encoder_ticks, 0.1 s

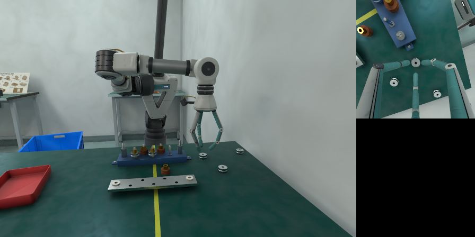R joints 127 20 -99 94 106 -86 -39, 686 4 48, 0 0 -100, -36 93 0, 38, tips 0 -25 199, 22 13 200, -22 13 199. Torso joints 119. Base. Camera 1295 -349 329, -90 37 -24, 38 93 0
3495,2272,917,3113,3252,1073,1605,38,0,-25,199,22,13,200,-22,13,199,119,0,0,2048

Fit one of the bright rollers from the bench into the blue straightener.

3488,2274,912,3119,3244,1081,1609,38,0,-25,199,22,13,199,-22,13,199,119,0,0,2048
